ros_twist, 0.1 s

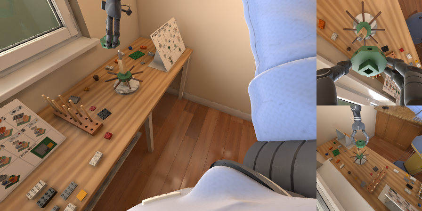R 886 -99 369, 1 36 -93, -100 5 1, 86, tips 0 -56 176, 15 52 178, -15 52 178. Base. Camera 128 -37 689, 59 -26 -76, -40 -91 0

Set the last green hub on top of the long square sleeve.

twist: {linear: {x: 0.114, y: -0.099, z: 0.001}, angular: {x: 0.04, y: -0.01, z: 0.04}}
gripper: {position: 0.071}
thumb: {thumb_x: 0.000, thumb_y: 0.000, thumb_z: 0.000}
index: {index_x: 0.000, index_y: 0.000, index_z: 0.000}
middle: {middle_x: 0.000, middle_y: 0.000, middle_z: 0.000}
cmd_vel: {linear: {x: 0.000, y: 0.000}, angular: {z: 0.00}}
